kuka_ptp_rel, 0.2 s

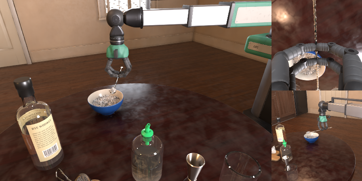R joints 16 144 162 1 -90 -169, 809 -215 115, 1 2 -100, -89 46 0, 0, tips 18 -8 130, 18 7 130, -18 7 130, -18 -7 130. Torso joints 481. Camera 1035 507 444, -34 -81 -47, -92 40 -2

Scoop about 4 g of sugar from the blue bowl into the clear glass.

PTP_REL {A1 -1.70, A2 -7.5, A3 -7.6, A4 -0.09, A5 0.03, A6 -0.03}
